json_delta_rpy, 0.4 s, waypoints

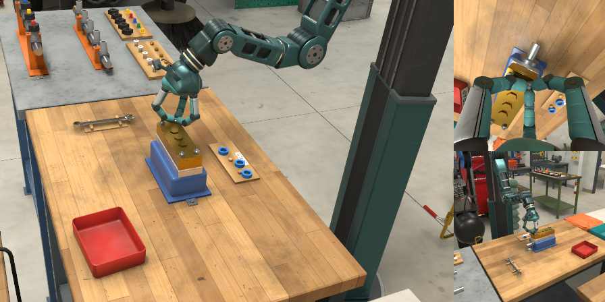R 527 168 117, 11 3 -99, -97 -24 -11, 8, tips 0 -12 136, 11 6 137, -10 6 136. Base. Camera 582 1321 807, -14 -82 -55, -99 10 9

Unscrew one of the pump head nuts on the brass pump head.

{"arm": {"position": {"x": 0.0, "y": 0.0, "z": -2.0}, "rotation": {"roll": 1.6, "pitch": 1.0, "yaw": -15.3}, "grip": 0.09, "thumb": {"thumb_x": 0.0, "thumb_y": -2.9, "thumb_z": -0.1}, "index": {"index_x": 2.6, "index_y": 1.6, "index_z": -0.1}, "middle": {"middle_x": -2.4, "middle_y": 1.2, "middle_z": 0.1}}, "base": {"forward": 0.1, "left": 0.0, "turn_left": 0.0}}
